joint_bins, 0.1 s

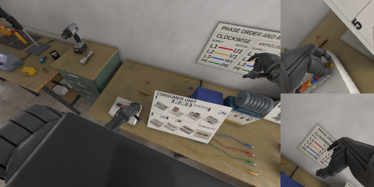R joints 73 69 -71 119 32 -57 64, 583 -275 1242, 46 0 -89, 89 0 46, 42, tips 13 2 104, 13 77 105, 5 37 63, -8 34 56, -18 33 50. L joints -19 13 -18 112 -10 -56 26, 370 155 858, 1 0 -100, -100 0 -1, 3, tips 6 -27 104, 23 -48 106, 6 -38 58, -8 -35 52, -18 -34 47. Torso joints 896. Base. Head 22 58. Camera 116 25 1552, 49 20 -85, 38 -93 0

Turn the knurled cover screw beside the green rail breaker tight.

128 128 128 128 128 128 128 132 128 128 128 128 128 128 128 128 128 128 128 128 128 128 128 128 128 128 128 128 128 128 8 127 129 128 129 126 128 128 128 128 128 128 128 128 128 128 128 128 128 128 128 128
